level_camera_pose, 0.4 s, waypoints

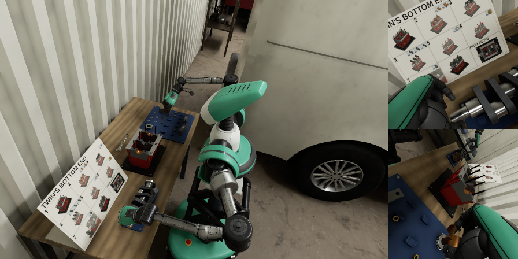R -51 965 1343, -35 93 5, -21 -3 -98, 11, tips 15 29 124, 15 64 125, 7 45 63, -10 42 56, -22 41 52. L -136 1016 567, 6 97 24, 97 0 -24, 25, tips 15 -19 125, 15 -74 125, 7 -43 74, -10 -40 66, -21 -39 59. Base. Camera 1112, 9 63 77, 99 -14 0
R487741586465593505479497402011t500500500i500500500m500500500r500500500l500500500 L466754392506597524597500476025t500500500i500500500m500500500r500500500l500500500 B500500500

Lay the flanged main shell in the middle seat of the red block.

R478720557464593504479497402000t501516495i502484495 Li500500499m499500500
